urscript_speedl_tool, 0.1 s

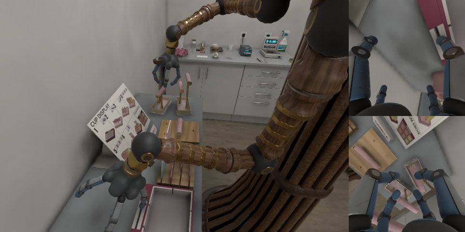R -48 464 1054, -16 99 2, -4 -3 100, 61, tips 0 -41 179, 41 0 179, 0 40 179, -41 0 179. L -203 601 361, -47 88 -2, 88 47 10, 195, tips 0 110 179, 110 0 179, 0 -110 179, -110 0 179. Base. Camera 719, 1 56 83, 100 -2 0

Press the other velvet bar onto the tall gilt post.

speedl(in_tool([-0.094, -0.192, 0.100, -0.11, 0.23, -0.69]), a=5) # right
rq_move(175) # right
set_thumb([0.000, 0.000, 0.000]) # right
set_index([0.000, 0.000, 0.000]) # right
set_middle([0.000, 0.000, 0.000]) # right
set_ring([0.000, 0.000, 0.000]) # right
speedl(in_tool([0.000, 0.000, 0.000, 0.00, 0.00, 0.00]), a=5) # left
rq_move(0) # left
set_thumb([0.000, 0.000, 0.000]) # left
set_index([0.000, 0.000, 0.000]) # left
set_middle([0.000, 0.000, 0.000]) # left
set_ring([0.000, 0.000, 0.000]) # left
set_base([0.000, 0.000, 0.00])
